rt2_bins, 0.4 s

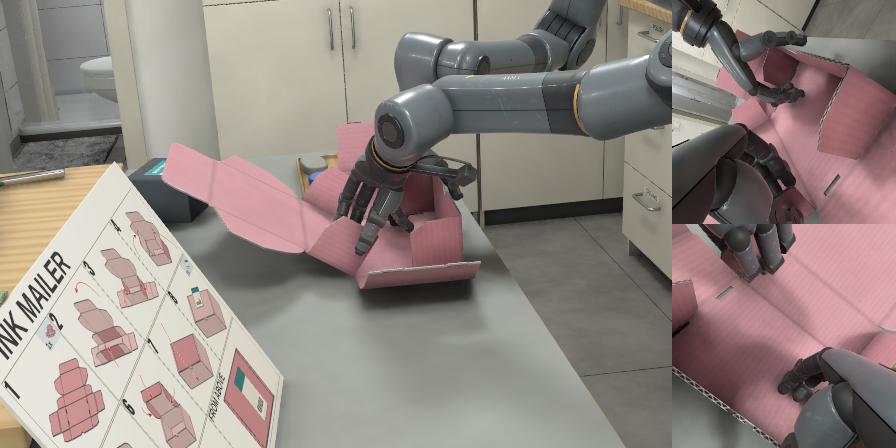R 415 -54 817, -46 -1 -89, 89 5 -46, 70, tips 17 3 124, 27 88 125, 6 92 123, -16 88 121. L 523 106 835, 41 1 -91, -1 100 1, 20, tips 17 -29 124, 25 -65 125, 6 -65 125, -14 -65 121. Base. Camera 555 1355 1321, 0 -94 -35, -100 3 -7

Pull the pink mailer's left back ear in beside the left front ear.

0 128 128 128 128 128 128 63 128 128 128 128 128 128 128 128 128 128 128 128 129 128 128 128 128 128 230 128 124 128 127 134 128 128 133 128 128 132 128 128 128 128
